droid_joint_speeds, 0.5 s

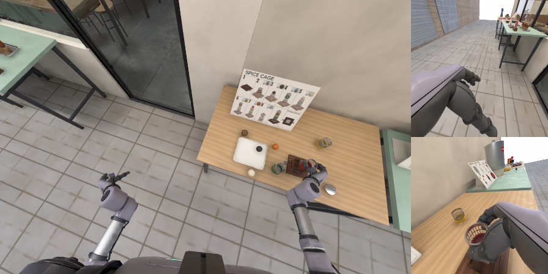R joints -19 28 84 -39 -42 154, 405 -553 99, 74 -7 -67, -9 -100 0, 51, tips 15 14 124, 24 80 125, 5 81 125, -12 42 56, -28 40 51. L joints -41 24 114 -29 -65 146, 257 478 115, 57 6 -82, 23 -97 10, 96, tips 15 12 123, 26 -105 124, 5 -106 125, -16 -106 122, -40 -102 103. Torso joints 591. Base. Camera 215 6 878, 36 3 -93, 9 -100 0

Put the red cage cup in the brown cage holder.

[-0.01, -0.01, 0.01, -0.01, 0.00, 0.00, 0.62, 0.000, 0.000, 0.000, 0.000, 0.000, 0.000, 0.000, 0.000, 0.000, 0.000, 0.000, 0.000, 0.000, 0.000, 0.000, -0.02, 0.03, 0.00, 0.01, 0.00, 0.02, 0.00, 0.000, 0.000, 0.000, 0.000, 0.000, 0.000, 0.000, 0.000, 0.000, 0.000, 0.000, 0.000, 0.000, 0.000, 0.000, 0.000, -0.019, 0.022, 0.027]
